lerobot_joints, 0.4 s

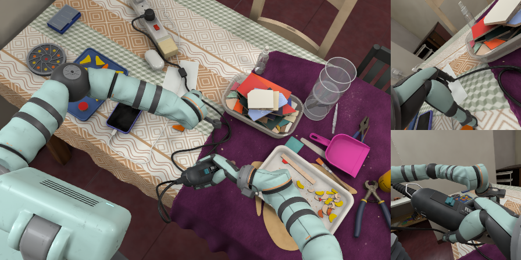R joints 102 56 -108 94 -3 57 115, 445 -24 154, -73 49 -47, 51 86 10, 13, tips 11 14 106, 21 47 104, 5 33 91. L joints 90 39 -83 82 79 -98 133, 637 125 44, 1 0 -100, -84 -54 -1, 59, tips 13 10 103, 13 -87 104, 5 -37 63. Torso joints 170. Base. Camera 126 -202 1155, 38 23 -90, 63 -77 7
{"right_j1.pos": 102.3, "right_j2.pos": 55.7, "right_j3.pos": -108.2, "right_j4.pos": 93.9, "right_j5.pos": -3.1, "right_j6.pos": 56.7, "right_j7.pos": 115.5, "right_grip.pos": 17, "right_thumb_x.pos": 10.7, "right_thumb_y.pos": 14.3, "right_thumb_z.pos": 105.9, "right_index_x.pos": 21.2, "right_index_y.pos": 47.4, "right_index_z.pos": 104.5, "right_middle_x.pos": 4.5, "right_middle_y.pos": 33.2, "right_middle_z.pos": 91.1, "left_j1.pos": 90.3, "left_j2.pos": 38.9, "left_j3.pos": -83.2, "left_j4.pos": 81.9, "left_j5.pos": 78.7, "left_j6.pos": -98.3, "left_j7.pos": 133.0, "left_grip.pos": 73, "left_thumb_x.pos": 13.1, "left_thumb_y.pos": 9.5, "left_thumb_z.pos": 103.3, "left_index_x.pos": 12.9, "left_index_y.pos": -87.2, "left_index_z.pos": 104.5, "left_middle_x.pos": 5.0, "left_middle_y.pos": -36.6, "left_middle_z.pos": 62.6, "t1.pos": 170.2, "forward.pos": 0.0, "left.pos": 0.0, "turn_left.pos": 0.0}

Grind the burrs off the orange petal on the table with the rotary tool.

{"right_j1.pos": 102.5, "right_j2.pos": 55.8, "right_j3.pos": -108.3, "right_j4.pos": 94.1, "right_j5.pos": -3.1, "right_j6.pos": 56.5, "right_j7.pos": 115.6, "right_grip.pos": 0, "right_thumb_x.pos": 14.9, "right_thumb_y.pos": 28.6, "right_thumb_z.pos": 105.1, "right_index_x.pos": 16.9, "right_index_y.pos": 33.2, "right_index_z.pos": 98.8, "right_middle_x.pos": 5.1, "right_middle_y.pos": 29.4, "right_middle_z.pos": 87.0, "left_j1.pos": 89.8, "left_j2.pos": 41.1, "left_j3.pos": -84.6, "left_j4.pos": 89.6, "left_j5.pos": 81.2, "left_j6.pos": -104.0, "left_j7.pos": 143.0, "left_grip.pos": 41, "left_thumb_x.pos": 13.1, "left_thumb_y.pos": -9.8, "left_thumb_z.pos": 104.7, "left_index_x.pos": 12.9, "left_index_y.pos": -70.4, "left_index_z.pos": 105.6, "left_middle_x.pos": 5.0, "left_middle_y.pos": -36.6, "left_middle_z.pos": 62.8, "t1.pos": 170.3, "forward.pos": 0.0, "left.pos": -0.1, "turn_left.pos": 0.0}
